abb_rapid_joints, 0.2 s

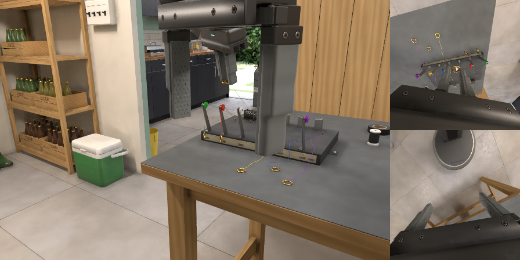R joints 151 -5 -129 137 -20 19 -139, 311 -61 1091, 0 0 -100, 0 100 0, 110. L joints 116 30 -118 96 -72 3 150, 615 284 1064, 29 11 -95, 5 99 13, 21. Torso joints 764. Base. Camera 159 -255 1159, 53 79 -30, 83 -56 -2
T_ROB_R: MoveAbsJ [151.1,-4.8,-129.5,137.0,-20.2,19.2,-138.9], vmax, fine, tool0;
T_ROB_R: g_MoveTo 110.0;
T_ROB_L: MoveAbsJ [116.0,30.0,-118.0,95.9,-71.9,3.0,149.6], vmax, fine, tool0;
T_ROB_L: g_MoveTo 21.2;
Set_torso [763.9];
Set_base [0.0,0.0,0.0];

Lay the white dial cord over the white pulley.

T_ROB_L: MoveAbsJ [115.6,30.2,-117.9,97.0,-71.8,2.2,150.6], vmax, fine, tool0;
T_ROB_L: g_MoveTo 15.3;
